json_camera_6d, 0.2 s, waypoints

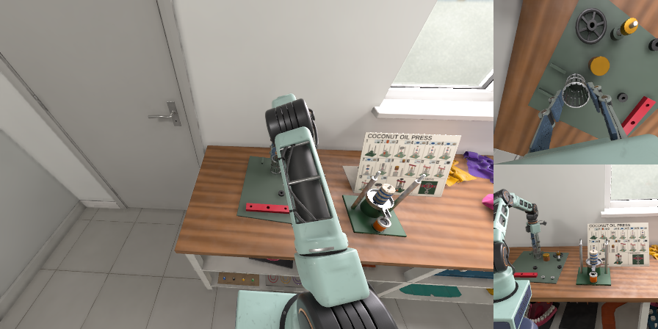R 152 -27 931, 0 71 71, 60 57 -57, 55. Base. Camera 737, 0 -70 -71
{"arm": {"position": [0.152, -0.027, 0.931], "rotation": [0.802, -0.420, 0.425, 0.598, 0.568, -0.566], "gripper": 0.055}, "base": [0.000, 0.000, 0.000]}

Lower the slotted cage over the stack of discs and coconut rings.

{"arm": {"position": [0.155, -0.045, 0.912], "rotation": [0.802, -0.421, 0.425, 0.598, 0.569, -0.565], "gripper": 0.050}, "base": [0.000, 0.000, 0.000]}
